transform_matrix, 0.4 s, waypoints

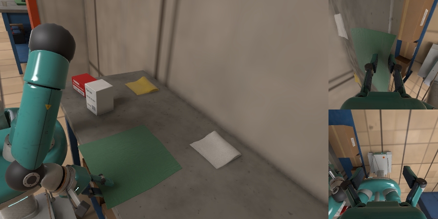R 555 -85 1114, 0 0 -100, 0 -100 0, 96. L 387 295 900, 0 72 -70, 0 -70 -72, 28. Camera 781 163 1453, -65 54 -54, 57 81 11
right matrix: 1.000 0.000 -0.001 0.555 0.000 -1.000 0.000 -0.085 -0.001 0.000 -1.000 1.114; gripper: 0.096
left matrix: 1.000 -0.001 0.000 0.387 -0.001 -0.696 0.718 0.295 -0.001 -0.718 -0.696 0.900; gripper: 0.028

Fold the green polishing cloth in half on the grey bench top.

right matrix: 1.000 0.000 -0.001 0.555 0.000 -1.000 0.000 -0.084 -0.001 0.000 -1.000 1.114
left matrix: 1.000 0.000 0.001 0.387 0.000 -0.695 0.719 0.294 0.001 -0.719 -0.695 0.905; gripper: 0.000
